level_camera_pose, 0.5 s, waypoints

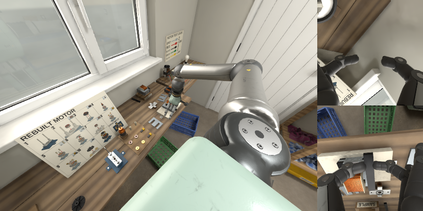R 118 600 540, -1 100 1, -62 1 -78, 10, tips 0 -16 128, 23 86 142, 0 12 130, -23 78 145. L -611 424 -38, -59 77 26, -81 -57 -15, 39, tips 0 29 129, 23 -102 130, 0 -27 131, -23 -103 129. Base. Head -42 46. Camera 682, 0 72 69, 100 0 0
R529650385499600501438501422010t500500500i500500500m500500500r500500500 L347606241441577526419443485039t500500500i500500500m500500500r500500500 B500500500 E500500

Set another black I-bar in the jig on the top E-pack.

R530654384500600501437500422000t500514491m500477484 L347606240442577526419443486039m500499500
